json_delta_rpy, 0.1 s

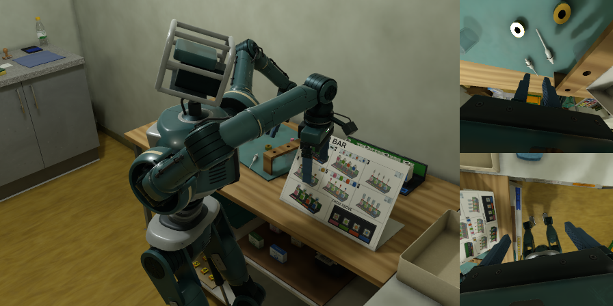R 413 -50 446, 0 0 -100, 0 -100 0, 110. L -13 616 127, -21 -39 -89, 88 -47 0, 26. Base. Camera 729 -1022 1073, -43 75 -50, 88 48 -4

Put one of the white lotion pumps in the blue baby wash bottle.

{"left": {"position": {"x": -13.2, "y": -2.8, "z": -14.6}, "rotation": {"roll": 0.7, "pitch": -0.4, "yaw": 8.1}}}
